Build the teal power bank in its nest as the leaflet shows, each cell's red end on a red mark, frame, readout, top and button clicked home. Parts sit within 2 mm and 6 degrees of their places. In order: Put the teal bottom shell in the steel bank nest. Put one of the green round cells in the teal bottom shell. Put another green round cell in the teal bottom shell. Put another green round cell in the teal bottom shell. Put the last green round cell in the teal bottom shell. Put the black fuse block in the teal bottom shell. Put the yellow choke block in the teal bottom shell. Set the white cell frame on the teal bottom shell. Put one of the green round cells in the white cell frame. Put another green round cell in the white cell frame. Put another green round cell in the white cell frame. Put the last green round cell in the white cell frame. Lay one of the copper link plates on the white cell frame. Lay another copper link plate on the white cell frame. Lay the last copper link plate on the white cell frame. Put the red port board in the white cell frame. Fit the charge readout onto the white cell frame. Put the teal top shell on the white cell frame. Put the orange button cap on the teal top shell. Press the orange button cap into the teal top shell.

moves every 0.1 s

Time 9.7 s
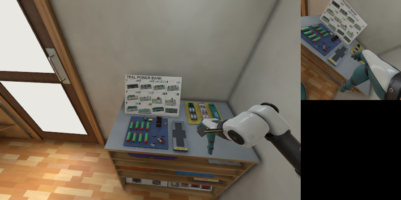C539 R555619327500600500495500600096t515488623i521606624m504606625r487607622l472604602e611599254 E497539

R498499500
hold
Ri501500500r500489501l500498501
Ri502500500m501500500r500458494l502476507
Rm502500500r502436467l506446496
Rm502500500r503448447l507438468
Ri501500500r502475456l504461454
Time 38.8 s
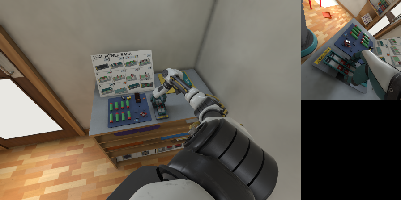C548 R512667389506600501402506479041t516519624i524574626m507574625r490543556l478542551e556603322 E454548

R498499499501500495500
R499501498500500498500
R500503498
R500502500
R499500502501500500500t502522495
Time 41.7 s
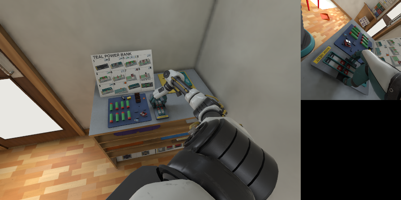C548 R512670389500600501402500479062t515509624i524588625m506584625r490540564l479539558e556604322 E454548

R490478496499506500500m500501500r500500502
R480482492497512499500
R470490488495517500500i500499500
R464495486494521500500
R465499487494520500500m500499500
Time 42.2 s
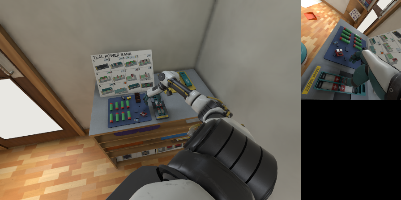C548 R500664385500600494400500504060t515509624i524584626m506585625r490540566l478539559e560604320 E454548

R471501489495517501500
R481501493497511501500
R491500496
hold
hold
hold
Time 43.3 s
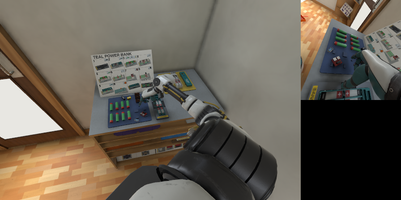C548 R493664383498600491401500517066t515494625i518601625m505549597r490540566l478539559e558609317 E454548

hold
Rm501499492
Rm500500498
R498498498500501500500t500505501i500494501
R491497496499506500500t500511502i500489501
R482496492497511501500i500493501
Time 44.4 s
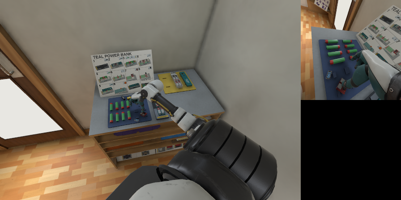C548 R472664375488598483418500557053t515500624i515593626m507544574r490541566l478539559e547622306 E454548

R446498478494533507500t500507501i500493501m499500499r500500499
R446498478495533507500t500501500i500499500m500500499r500500499
R448499479495532507500t500508500i500493500m500500499l501500499
R452500480496529507500t501515500i501487500m500500497r500500497l501500497
R459500483498525506500t500497500i500502500m500500501r500500501l501500500
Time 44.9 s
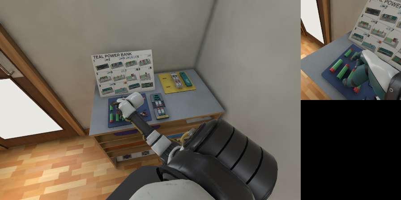C548 R446664365467593486460500591039t515510625i515584626m506544573r490540565l479539558e519634286 E454548

R470502486499518504500i500507499l500500501
R480503490500512503500r500500502
R489503495500507502500
hold
hold
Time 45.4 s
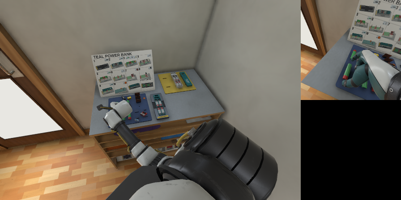C548 R437665362460591492479499598051t515502625i515591625m506544575r490540566l479539559e508634277 E454548

hold
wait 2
R500503499
R500508499500500499500
R500511500
R499509500
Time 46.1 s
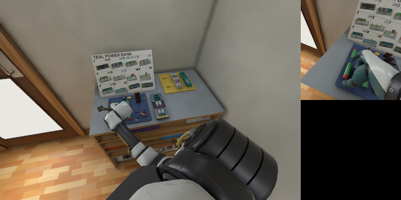C548 R437668362461592492479500598051t515502625i515591625m506544575r490540566l479539559e508634277 E454548

R499507500
R500506499
R500503499
hold
hold
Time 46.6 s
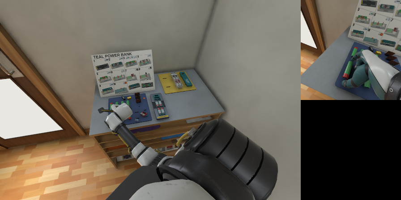C548 R437671362461592492479500598051t515502625i515591625m506544575r490540566l479539559e508634277 E454548

hold
Rt500504500i500493501
hold
Ri500494500
Rt500503500i500502500
Rt500503500
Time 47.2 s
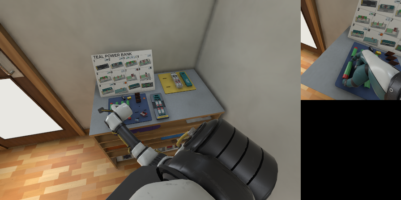C548 R437671362461592492479500598044t515506625i515586626m506544575r490540566l479539559e508634277 E454548

Rt500503500
Rt500503500
Rt500503500i500502500
Rt500503500
Rt500503500
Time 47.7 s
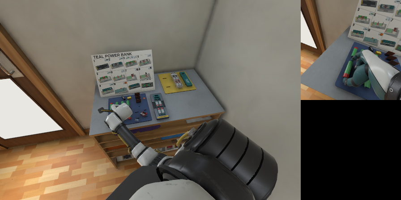C548 R437671362461592492479500598042t515509625i515590626m506544575r490540566l479539559e508634277 E454548

Rt500503500i500502500
Rt500503500
Rt500503500i500502500
Ri500502500
Rt500503500
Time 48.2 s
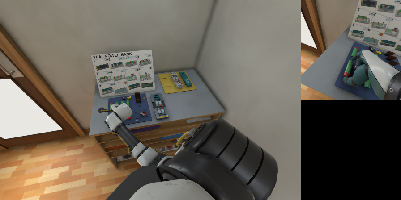C548 R437671362461592492479500598041t515513625i515593626m506544575r490540566l479539559e508634277 E454548

Ri500502500
Rt500498500
Rt500503499i500496500m500500499r500500499
Rt500508499i500489501m500500497r500500497l500500498
Rt501513499i501485501l501500497
Rm500500497r500500497
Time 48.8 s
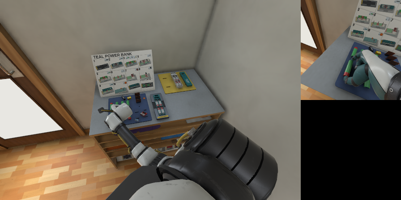C548 R437671362461592492479500598037t515515624i515590626m506544572r490540564l479539558e508634277 E454548

Rt501513498i501487500m500500497r500500497l501501497
R501492499m500500497
R504480501m500500497r500500497l500501498
R516473506500500498500m500500497r500500497l500500498
R534476514501500495500
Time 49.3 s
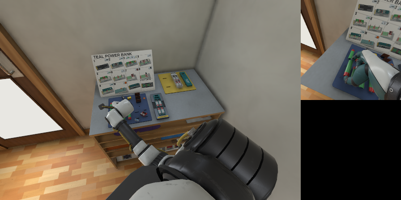C548 R439665363461592492479500598037t515515624i515590626m506544568r490540560l479540554e510634278 E454548

R551484520502500492500m500500497r500501497l500501498
R561492525502500490500
R565497526502500490500m500500497l500501498
R566497527502500490500
R566497526502500489500m500501498r500501499l500501499
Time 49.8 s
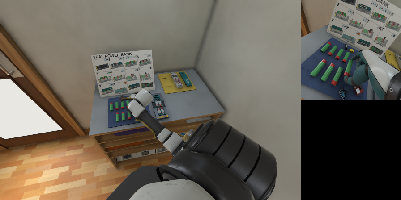C548 R472662377478597495479500598037t515515624i515590626m506544564r490541557l478541551e534632291 E454548

R565497526502500489500
R565498526502500489500
R565498526502500490500r499502499
R560498524502500491500
R552498521502500492500
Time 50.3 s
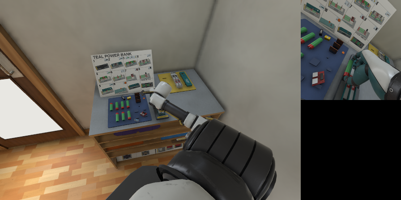C548 R504662390494600498479500598037t515515624i515590626m506545563r490543556l478542551e562617303 E454548

R540501517502500493500
R528505511501500495500
R516507506
hold
hold
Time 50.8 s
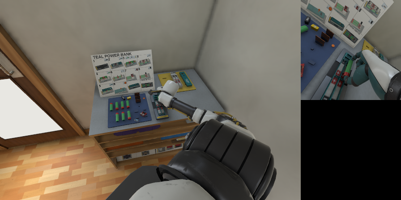C548 R514664394500600499479501598037t515515624i515590626m506545563r490543556l478542551e570610306 E454548

hold
hold
hold
R499499500
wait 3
R500500498502501500500
R501502496503502500500
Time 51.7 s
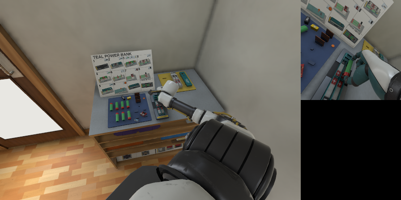C548 R514664394500600500479500598037t515515624i515590626m506545563r490543556l478542551e569610306 E454548

R501504495503502500500
R500503497
R499504498
R499504499
R500504499
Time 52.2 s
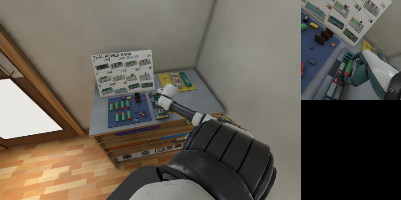C548 R515667393500600503481497598037t515515624i515590626m506545563r490543556l478542551e569612304 E454548

R500504500500500500500
hold
hold
hold
Rt501506499i500494500
Rt500501500i500499500
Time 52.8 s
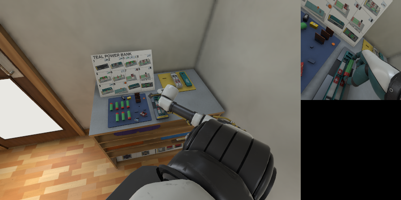C548 R515668394500600504481496598038t516515624i515591626m506545563r490543556l478542551e569613304 E454548

Rt500498500i500502500
Rt500496500i500504500
hold
hold
Rt500498500i500498500
Rt500498500i500495500
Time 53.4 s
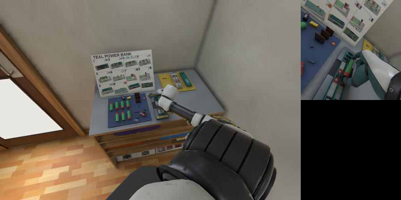C548 R515668393500600503481497598044t516511624i515594626m506545563r490543556l478542551e568613303 E454548

Ri500495500
hold
Rt500501500
Rt500501500
hold
hold
hold
hold
Ri500499500
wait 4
Ri500498500
Ri500498501
hold
hold
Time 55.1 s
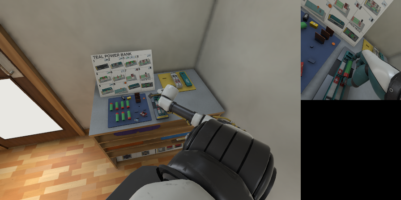C548 R515668393500600503481497598042t516510624i515589626m506545563r490543556l478542551e568613303 E454548

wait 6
Ri501498499
hold
hold
Ri500499500
hold
hold
Ri499499500
hold
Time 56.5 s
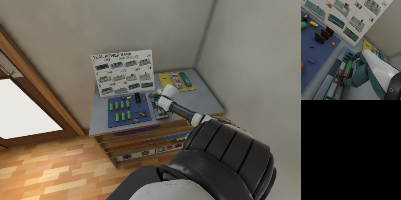C548 R515668393500600503481497598042t516510624i516589625m506545563r490543556l478542551e568613303 E454548

Ri499499501
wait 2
Rt499501501
hold
Ri501498500
Rt501500500
